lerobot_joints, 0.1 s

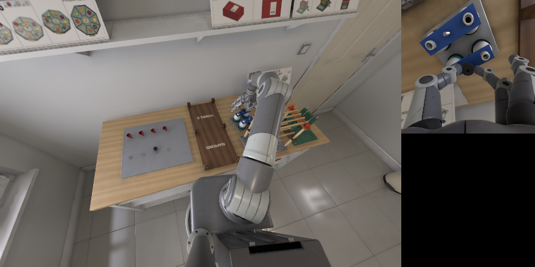R joints 27 67 13 57 -33 68 -110, 733 -262 117, 0 -1 -100, 22 98 -1, 24, tips 0 -25 175, 30 94 177, 0 22 177, -30 95 176. Torso joints 907. Base. Head -5 57. Camera 10 151 923, 54 -4 -84, -8 -100 0
{"j1.pos": 27.2, "j2.pos": 66.6, "j3.pos": 12.9, "j4.pos": 57.0, "j5.pos": -33.3, "j6.pos": 67.7, "j7.pos": -110.1, "grip.pos": 16, "thumb_x.pos": 0.0, "thumb_y.pos": -25.5, "thumb_z.pos": 175.1, "index_x.pos": 30.3, "index_y.pos": 94.3, "index_z.pos": 176.6, "middle_x.pos": 0.0, "middle_y.pos": 22.0, "middle_z.pos": 177.3, "ring_x.pos": -30.3, "ring_y.pos": 94.9, "ring_z.pos": 176.3, "t1.pos": 906.9, "forward.pos": 0.0, "left.pos": 0.0, "turn_left.pos": 0.0, "pan.pos": -4.6, "tilt.pos": 57.1}

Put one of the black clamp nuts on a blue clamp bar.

{"j1.pos": 27.2, "j2.pos": 67.0, "j3.pos": 13.0, "j4.pos": 56.9, "j5.pos": -33.3, "j6.pos": 67.2, "j7.pos": -110.1, "grip.pos": 6, "thumb_x.pos": 0.0, "thumb_y.pos": -15.1, "thumb_z.pos": 171.5, "index_x.pos": 30.3, "index_y.pos": 94.2, "index_z.pos": 176.7, "middle_x.pos": 0.0, "middle_y.pos": 5.4, "middle_z.pos": 171.4, "ring_x.pos": -30.3, "ring_y.pos": 94.8, "ring_z.pos": 176.3, "t1.pos": 906.9, "forward.pos": 0.0, "left.pos": 0.0, "turn_left.pos": 0.0, "pan.pos": -4.6, "tilt.pos": 57.1}
